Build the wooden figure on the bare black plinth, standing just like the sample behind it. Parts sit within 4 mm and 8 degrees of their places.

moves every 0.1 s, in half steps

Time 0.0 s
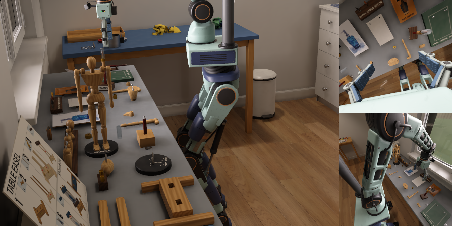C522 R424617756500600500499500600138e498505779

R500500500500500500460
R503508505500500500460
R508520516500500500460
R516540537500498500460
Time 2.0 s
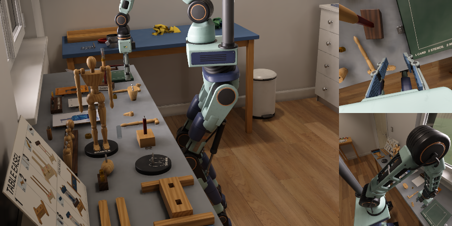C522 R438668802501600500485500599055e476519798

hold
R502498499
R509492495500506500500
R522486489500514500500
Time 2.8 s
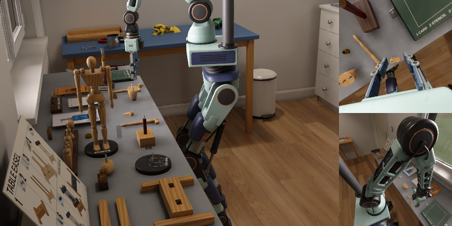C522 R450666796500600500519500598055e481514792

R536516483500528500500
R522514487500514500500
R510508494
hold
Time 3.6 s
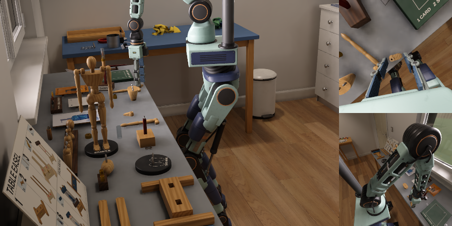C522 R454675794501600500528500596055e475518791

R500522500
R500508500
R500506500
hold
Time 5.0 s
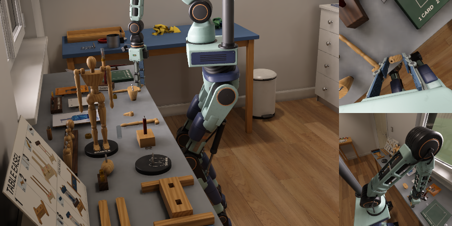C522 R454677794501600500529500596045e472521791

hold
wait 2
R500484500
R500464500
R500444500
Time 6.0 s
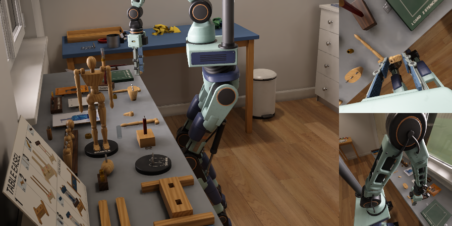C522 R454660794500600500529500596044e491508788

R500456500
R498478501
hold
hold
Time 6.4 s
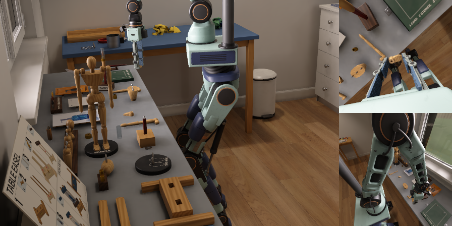C522 R454652794501600500529500596044e497506787

hold
hold
B500502501
B500505502
R502500499 B500508502
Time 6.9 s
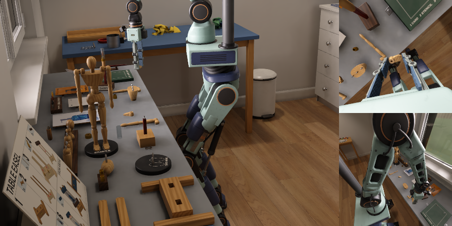C522 R454652793501600500529500596044e496506786

B500512503
B501515505
B501518506
B501521507
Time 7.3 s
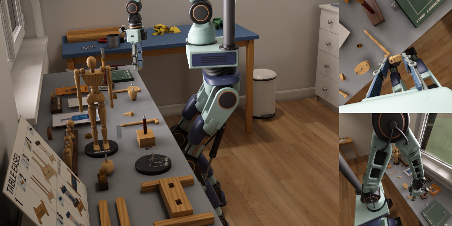C522 R454652785501600500528500596044e496506779

B500524508
B500527509
B501529509
B501531510
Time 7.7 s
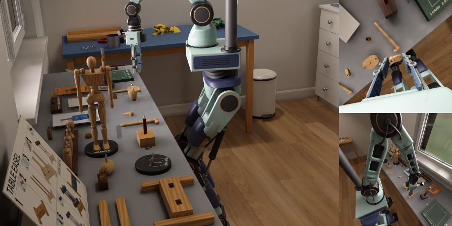C522 R454652771501600500525500597044e496506767

B501532510
B501535511
B501536511
B500537512
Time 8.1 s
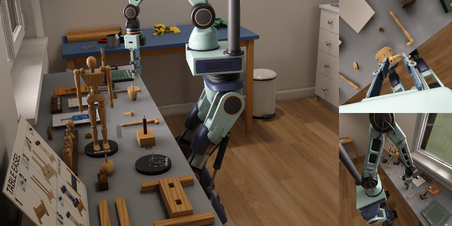C522 R454652754501600500522500598044e497506750

B500538512
B501539513
B501539513
B501538512
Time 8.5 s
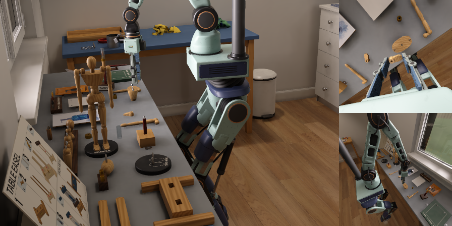C522 R455652733501600500518500598044e498506732

B501538512
B501538512
B500536512
B500535511
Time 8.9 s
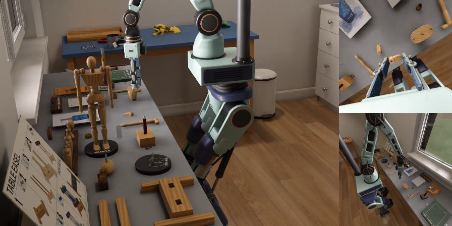C522 R457652714501600500514500599044e500506714

B501533511
B501531510
B501529509
B501527508
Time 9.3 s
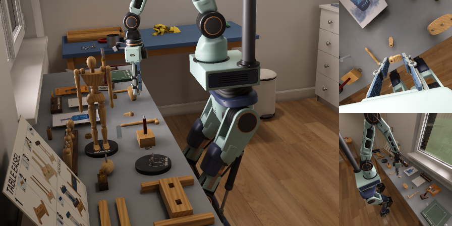C522 R459652698501600500511500599044e502506699

B500524508
B500521507
B500518506
B501515505
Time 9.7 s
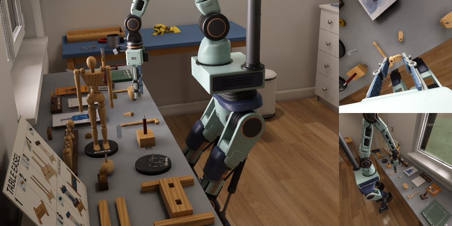C522 R461652686501600500509500600044e504506688

B501512504
B500508502
B500505501
hold
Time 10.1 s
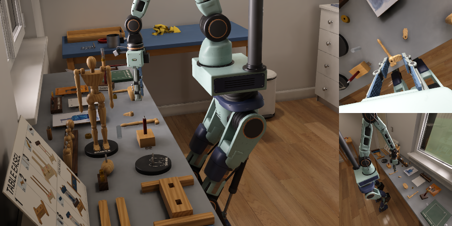C522 R462652682501600500508500600044e505506684

hold
hold
hold
hold
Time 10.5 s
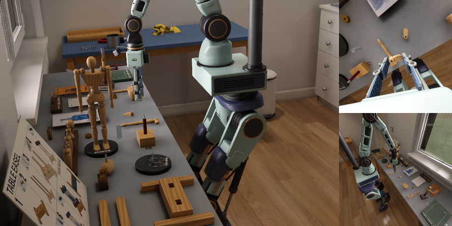C522 R462652682501600500508500600044e505506684

R496494486500502500500
R490486468500506500500
R490476441500512500500
R491468416500520500500
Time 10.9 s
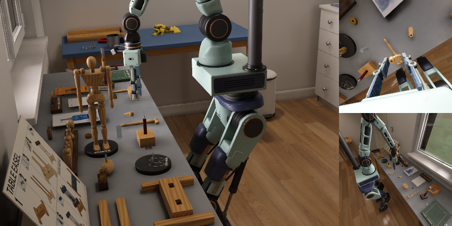C522 R460648672501600500515500599044e507505681

R502466403500526500500
R511466395500528500500
R520472394499532498500
R527478395497536499500
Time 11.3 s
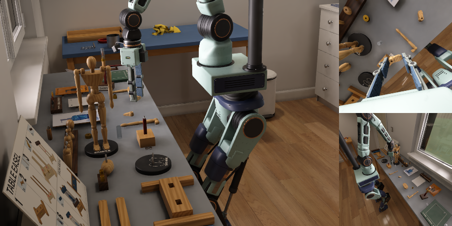C522 R463642649501600501538499593044e513504674

R532484399498538501500
R535490399500540500500
R538498400499542498500
R539506402497544499500
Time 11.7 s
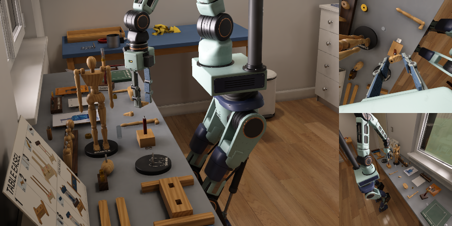C522 R471640627501600502564498577044e515505666

R541514405498548501500
R537520407500550500500
R534532409500550500500
R530544414498552501500
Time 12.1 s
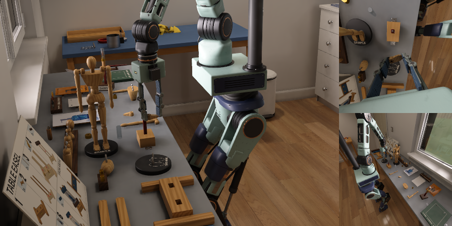C522 R478644609501600502585498553044e515509653

R525556417498554501500
R519564423498554501500
R507564435498548501500
R501558448498540501500
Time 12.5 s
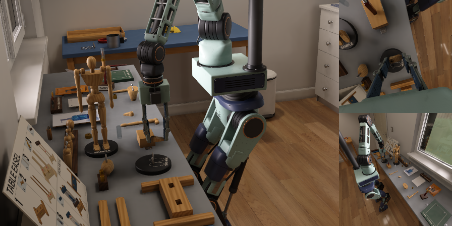C522 R482659591501600503599499512044e515520635

R497542464498526501500
R496524479498514501500
R497510490
hold
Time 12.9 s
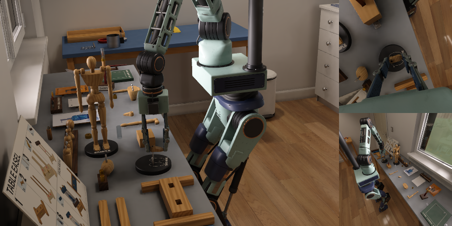C522 R481664587500600502600500502044e514525629

hold
hold
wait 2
R498504501
R497508499
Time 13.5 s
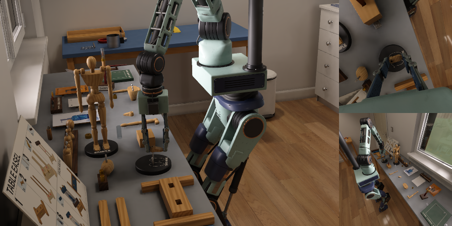C522 R481665587500600502600500502044e514525629

R497510499500502500500
R500510500
R500510500
R500510500
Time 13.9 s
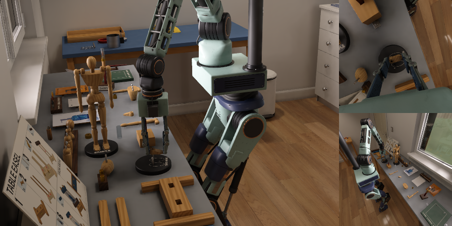C522 R481667587500600502600500501044e513527628

R500510500
R500510500
R500510500
R500510500
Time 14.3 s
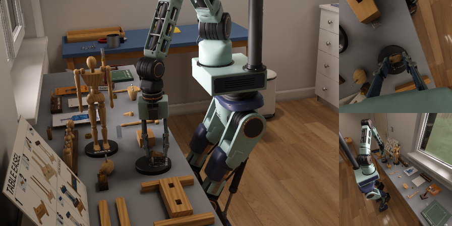C522 R481669587500600502600500501044e512528627

R500510500
R500510500
R500510500
R500510500
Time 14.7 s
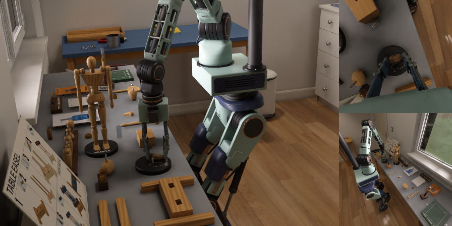C522 R481672587500600502600500501044e512529626

R500508500
R500508500
R500506500
hold
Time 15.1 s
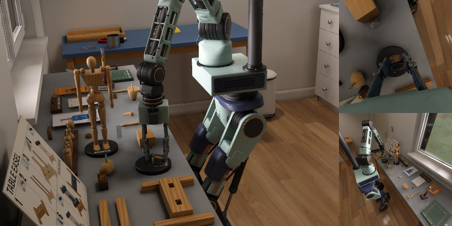C522 R481673587500600502600500501044e511530625

hold
R500500500
R500500500500500500517
hold
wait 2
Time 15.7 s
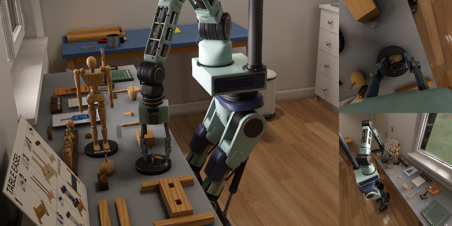C522 R481673587500600502600500501062e511530625

hold
hold
R500490500
R498476501
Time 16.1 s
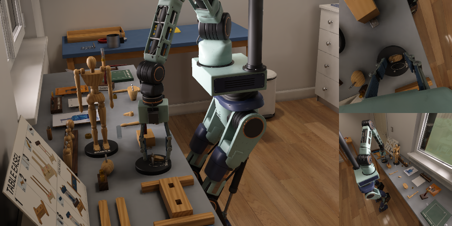C522 R481671587500600502600500501062e512530625

R499450503
R501428509500502500500
R498412527500506500500
R494410548502508499500
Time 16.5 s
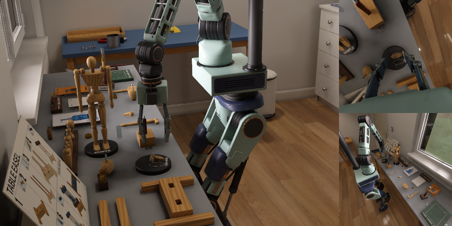C522 R480655591500600501600500499062e516521634

R492418572502508499500
R489430591500510500500
R486448604500510500500
R482462614502510499500
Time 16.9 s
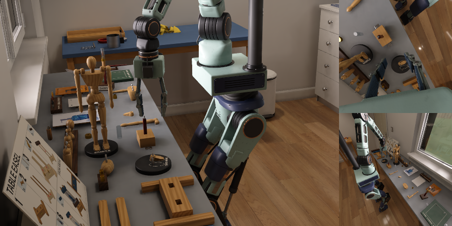C522 R478641612500600500600500491062e521508652

R478478618502512499500
R475492620502512499500
R474504623503512501500
R472514620503510501500
